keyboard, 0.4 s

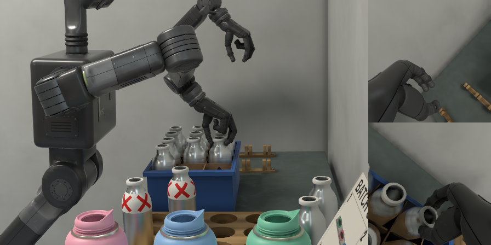R 85 434 1751, 3 100 -2, 99 -3 -14, 30, tips 15 21 124, 23 67 125, 6 66 125, -10 43 56, -22 42 51. L 178 231 2109, 0 100 0, -92 0 39, 26, tips 15 -27 124, 21 -68 126, 4 -67 125, -9 -33 67, -20 -33 62. Base. Camera 1384, -1 21 98, 100 5 0

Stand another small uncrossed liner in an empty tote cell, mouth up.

R> x4 thumb -3 -22 3 index 1 10 2 middle 1 10 2 L> x1
